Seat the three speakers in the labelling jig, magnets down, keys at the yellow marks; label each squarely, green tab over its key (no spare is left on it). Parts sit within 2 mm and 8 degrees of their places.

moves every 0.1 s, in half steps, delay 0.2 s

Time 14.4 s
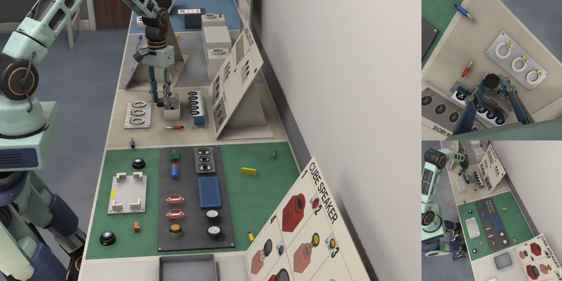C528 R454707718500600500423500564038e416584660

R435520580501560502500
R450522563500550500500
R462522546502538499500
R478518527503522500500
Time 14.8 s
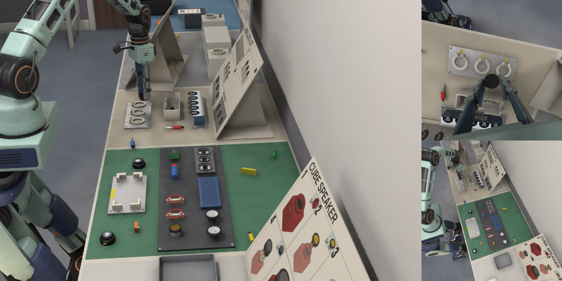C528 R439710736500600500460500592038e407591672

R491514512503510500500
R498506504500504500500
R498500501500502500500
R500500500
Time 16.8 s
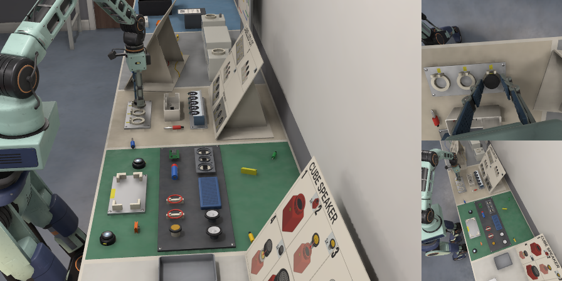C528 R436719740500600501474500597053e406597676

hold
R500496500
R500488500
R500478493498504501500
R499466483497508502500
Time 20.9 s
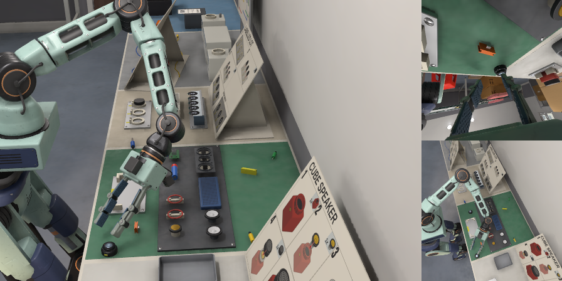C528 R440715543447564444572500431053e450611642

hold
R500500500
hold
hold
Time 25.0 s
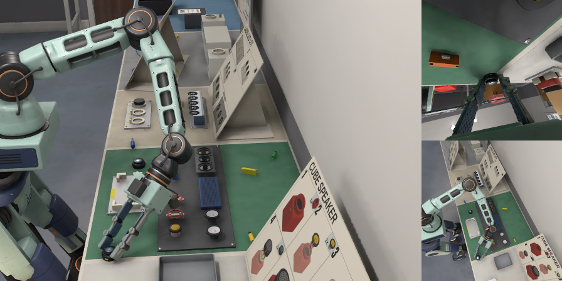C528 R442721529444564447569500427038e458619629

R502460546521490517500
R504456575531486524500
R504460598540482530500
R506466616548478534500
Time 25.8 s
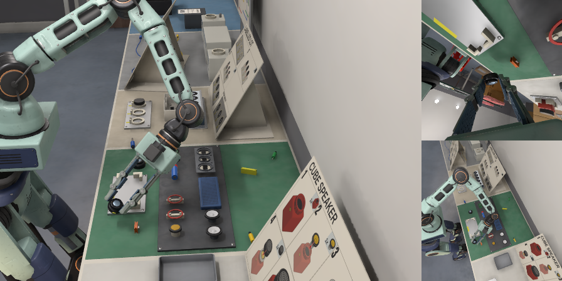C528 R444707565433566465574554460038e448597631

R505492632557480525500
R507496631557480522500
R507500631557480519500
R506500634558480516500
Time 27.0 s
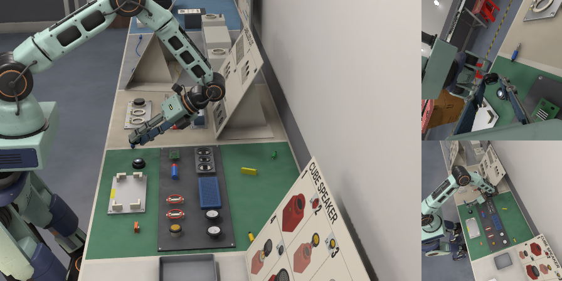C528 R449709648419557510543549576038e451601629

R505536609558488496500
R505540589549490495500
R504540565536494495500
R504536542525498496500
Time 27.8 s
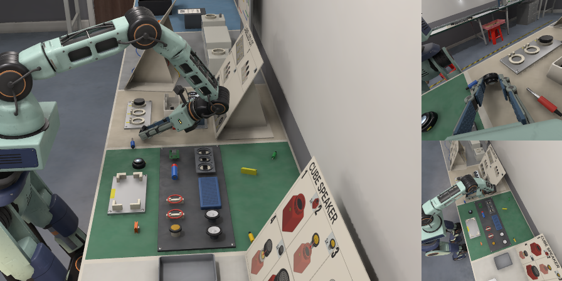C528 R451722677418550528533500595038e458620629

R500502500
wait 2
R500504500
R500506500
hold
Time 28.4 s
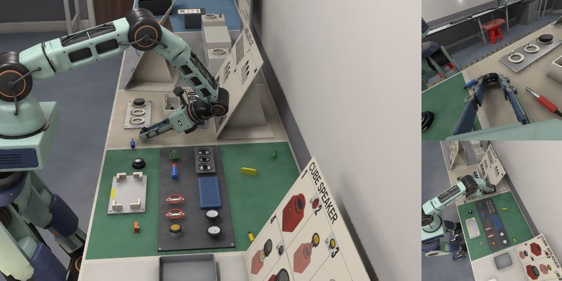C528 R451722677418550528532500595038e458620630

R500506500
hold
hold
R500506500499500498515
hold
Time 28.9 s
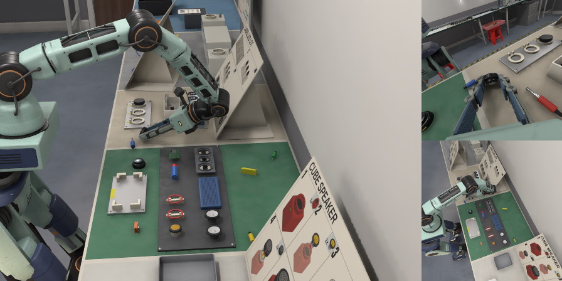C528 R451722677418549528532500595038e458621630

hold
hold
R499498498500500497500
R499490498498502494500
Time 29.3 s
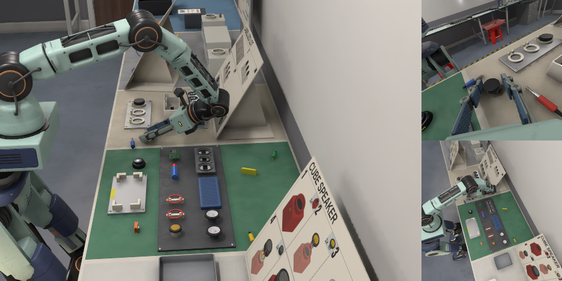C528 R451723677418550528532500595053e458621630

R500478500491504489500
R503468500483506478500
R503466500476508465500
R503470500472512456500
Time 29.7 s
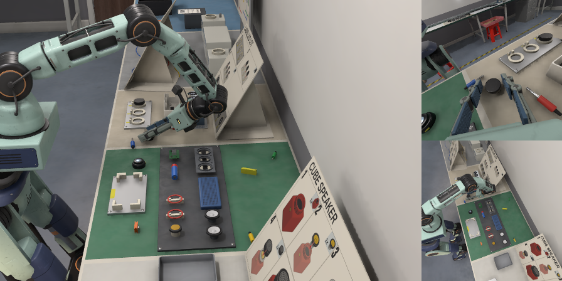C528 R451720677422556527534502594053e455610631

R503476500469516453500
R504482499471516452500
R504488499472518451500
R504494499474518452500
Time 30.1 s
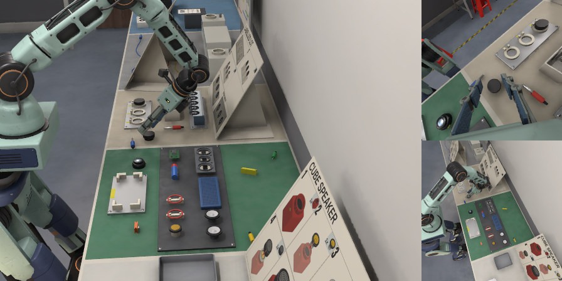C528 R451714677448583519546509588053e437586636

R504498499475518451500
R503502500476518453500
R503504500484516462500
R501506502489510473500
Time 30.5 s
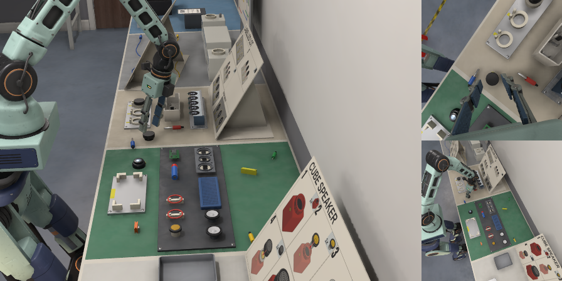C528 R452713677483598507560505580053e417574645

R500504500493504485500
hold
hold
R502502499
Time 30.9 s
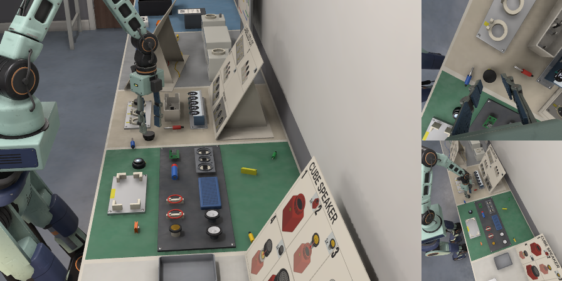C528 R452714677500600500566500575054e410572649

hold
hold
hold
R496506501
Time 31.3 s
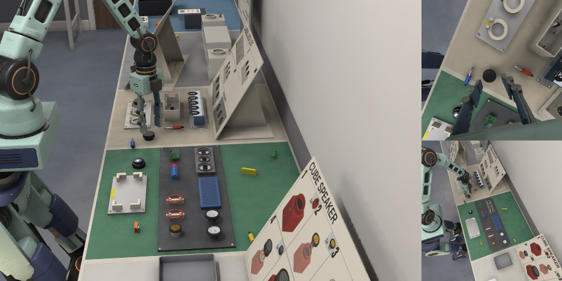C528 R453714677500600500566500575053e410572649

R491514502
R488522501
R491528502
R496524501
R500512500
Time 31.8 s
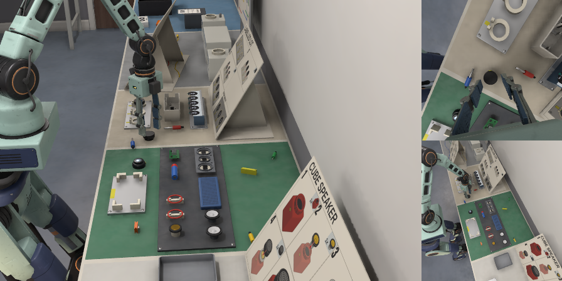C528 R451718677500600500566500575053e411574651

R500504500
R500502500
hold
hold
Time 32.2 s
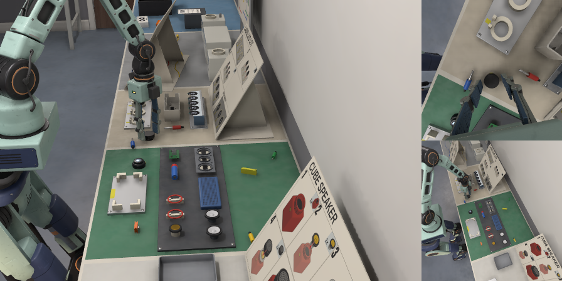C528 R450720677500600500566500575053e412575652

R500500500500500500460
R500500500500500500460
R500500500500500500460
R500500500500500500460
hold
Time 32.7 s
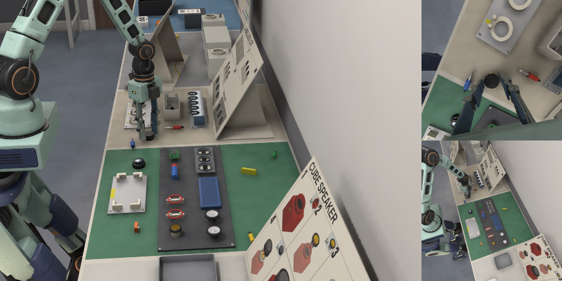C528 R450720677500600500566500575039e412575652

hold
R500496500
R500490503500498500500
R497476515500490500500
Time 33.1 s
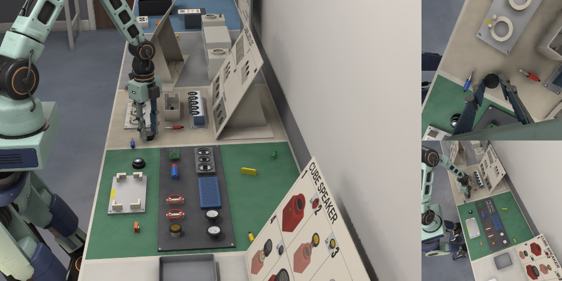C528 R450720677500600500566500575038e412575652

R490462533500480500500
R481454557500464500500
R473456583500450500500
R469466604500440500500
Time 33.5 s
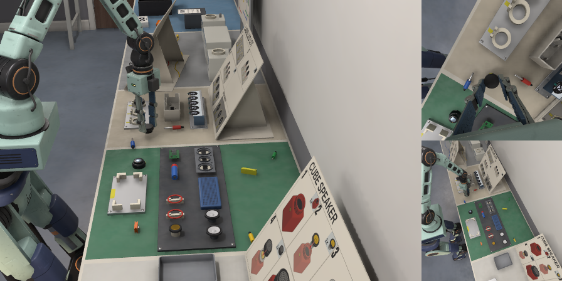C528 R448713684500600500553500585038e407572651

R466480614500436500500
R467494611500438500500
R467504606500440500500
R472512592502446499500
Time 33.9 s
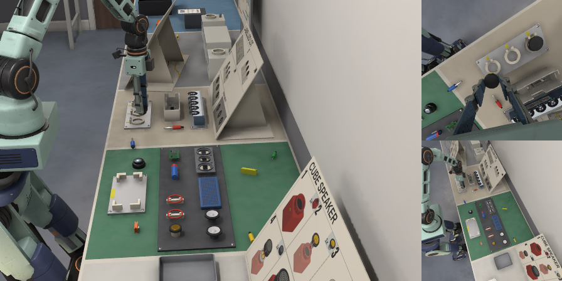C528 R442708707500600500510500600038e405576657

R480518566502460499500
R487518543503472500500
R494514522503484500500
R497508510
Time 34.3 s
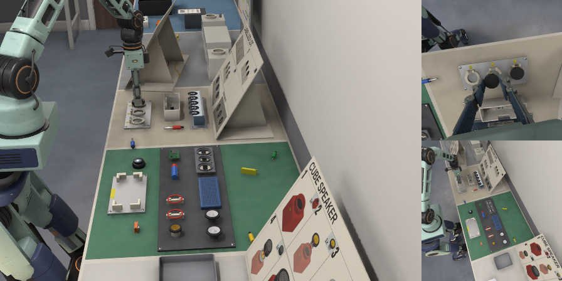C528 R437711723500600499477501597038e406583665

hold
R500500500500500500500
hold
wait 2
R500504497
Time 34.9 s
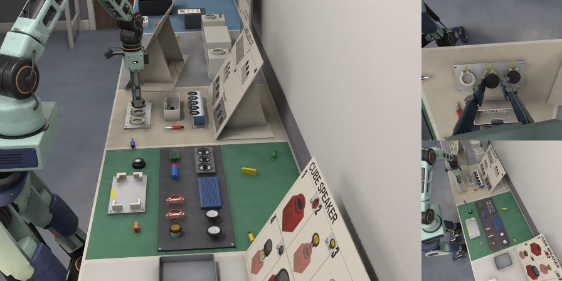C528 R437712724500600500474500597038e406584665

R504510495
R506516495
R506518495
R503520498
R500520497
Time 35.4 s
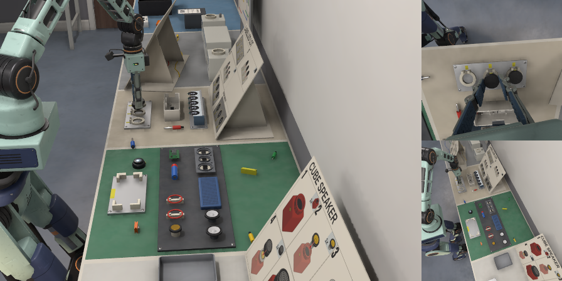C528 R437715723500600500474500597038e407585666

R500516500
R500510500
hold
hold
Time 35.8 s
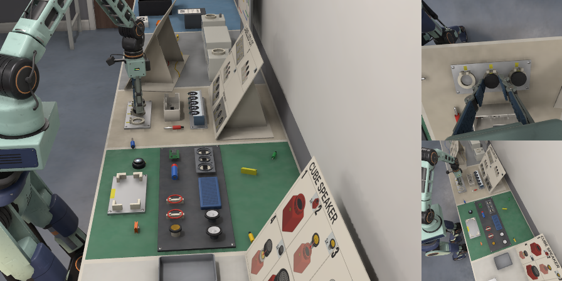C528 R437719723500600500474500597038e408587667

R500502500500500500515
hold
hold
hold
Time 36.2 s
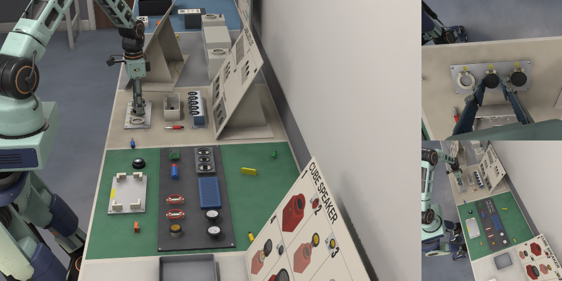C528 R438719723500600500474500597042e408587667

R500498500
R500492500
R500484497
R501474489496498505500
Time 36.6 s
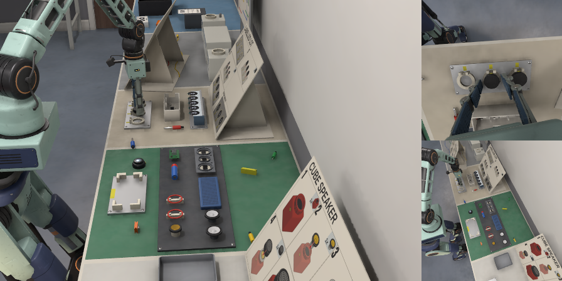C528 R438719723500600500474500597053e408586667

R504466472493496510500
R509466443489494519500
R514470413485490527500
R517480391480488533500
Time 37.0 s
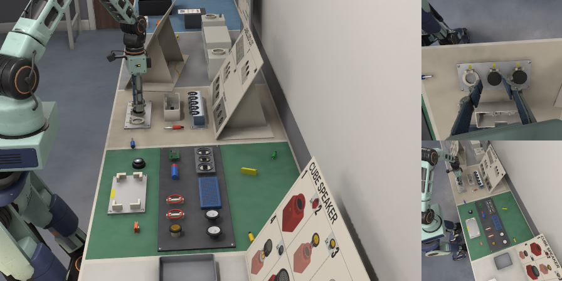C528 R438713718495600497472502596053e411583662

R519488380478488537500
R518494373479488539500
R518498373481488537500
R518502373481488537500
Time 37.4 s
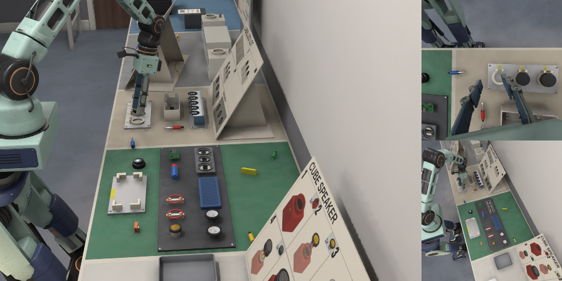C528 R442708695472594482463507593053e423584653

R518504373479488539500
R520508374480488540500
R520512374482490539500
R519516377484492538500
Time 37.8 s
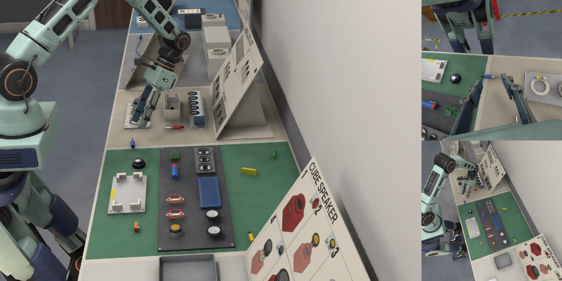C528 R446708668450580467453507588053e436592647

R518518388485492537500
R513520415487492530500
R509522433490494523500
R505518461494496515500
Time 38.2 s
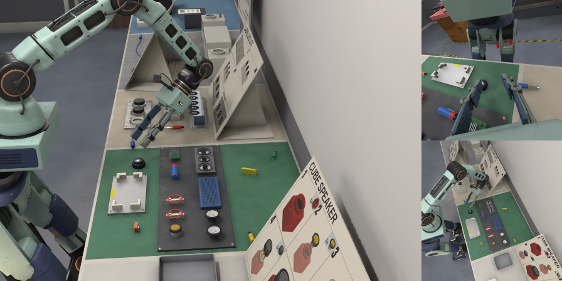C528 R450712643432559456447502585053e448606642

R503514480496498508500
R501508494
R499502498
hold
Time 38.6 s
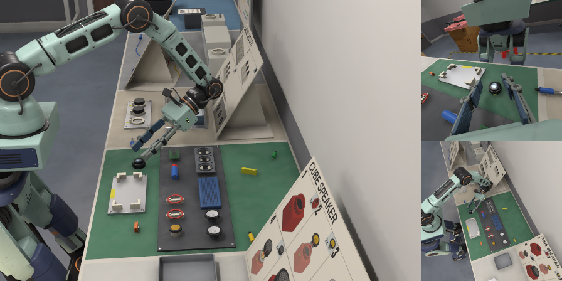C528 R451715635428550453445500584053e451613641

hold
hold
R498510501
R497520502
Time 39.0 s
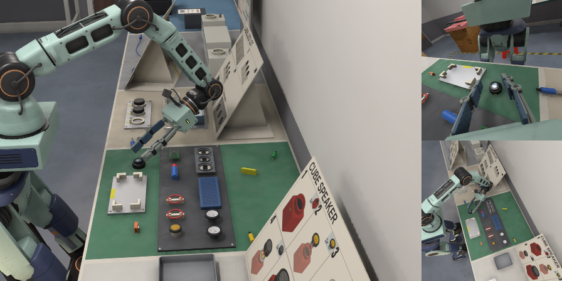C528 R450715635428550452445500583053e451613641

R494530502
R493534500
R494526499
R499516498
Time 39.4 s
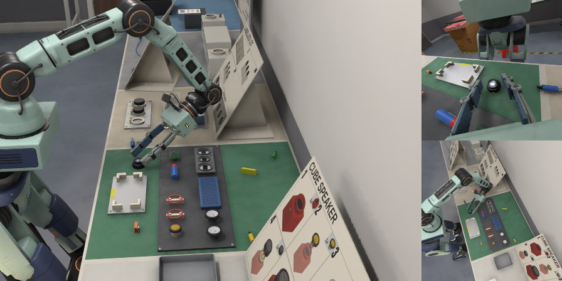C528 R449721635428550452445500583053e452617642

R499508498
hold
hold
R500500500500500500460
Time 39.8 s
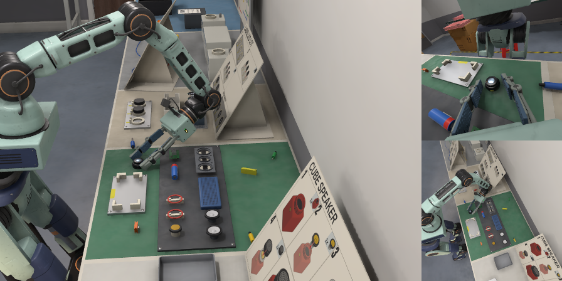C528 R449723635428550452445500583053e452618643

R500500500500500500490
R500500500500500500460
R500502500500500500460
R500502500500500500490
R500502500500500500490
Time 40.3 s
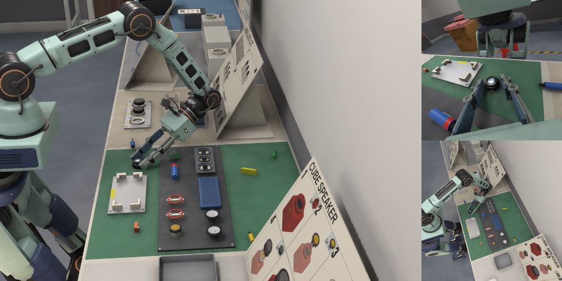C528 R449723635428550452445500583040e452618643

R500502500500500500490
R500502500500500500490
R500498500
R501494502499500496500
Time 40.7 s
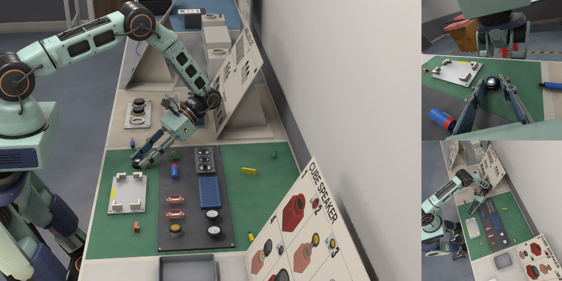C528 R449723635428550452445500583038e452618643

R502484509492500483500
R503474520483502468500
R506470534475504451500
R508474544471506439500
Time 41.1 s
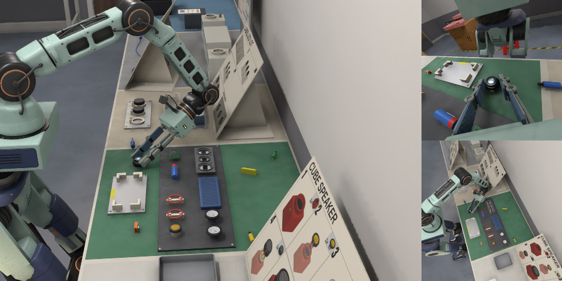C528 R449720637434555449446512583038e448612646

R510480550471508432500
R512484551475510428500
R513488553480514427500
R513492556485516424500
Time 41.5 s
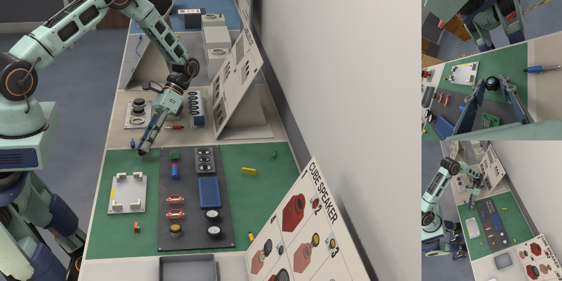C528 R452715647462570439468552579038e431598659

R510498556490516424500
R510500556497516424500
R511502557503516422500
R511504557508518421500
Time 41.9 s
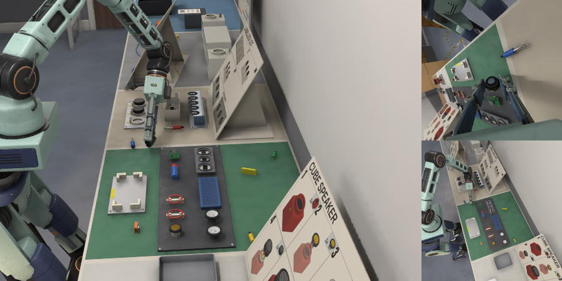C528 R454715659497577436511564576038e412593670

R510508556513518425500e386518552
R510512553517516427500
R510516550522514430500
R508520544523510437500
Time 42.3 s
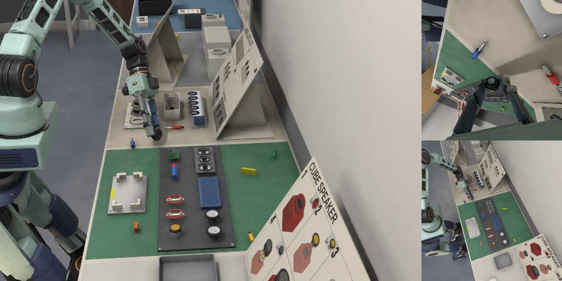C528 R457716671532574441552538576038e388596681

R507522532521508449500
R504522522516504465500
R501520512510502480500
R501514504506502491500
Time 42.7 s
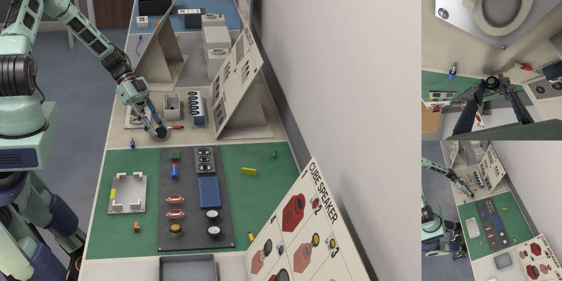C528 R458720678556565448565504576038e369608688

hold
hold
R501504502501500502515
hold
